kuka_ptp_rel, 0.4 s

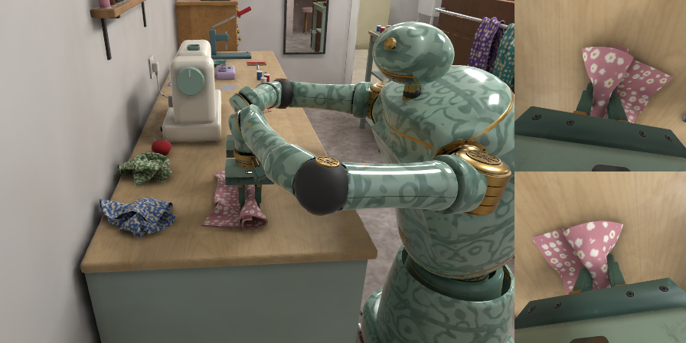R joints 113 29 -79 100 133 -124 26, 579 -108 149, 0 0 -100, -100 2 0, 25. L joints 124 18 -92 93 133 -110 18, 581 43 150, 0 0 -100, 100 -3 0, 24. Torso joints 66. Base. Camera 622 902 686, -6 -89 -46, -100 7 0

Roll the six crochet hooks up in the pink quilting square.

R: PTP_REL {A1 0.51, A2 0.00, A3 -0.07, A4 0.00, A5 0.55, A6 -0.14, A7 0.17}
R: GRIP(20.2)
L: PTP_REL {A1 0.51, A2 -0.03, A3 0.06, A4 -0.09, A5 0.62, A6 -0.28, A7 0.09}
L: GRIP(19.2)
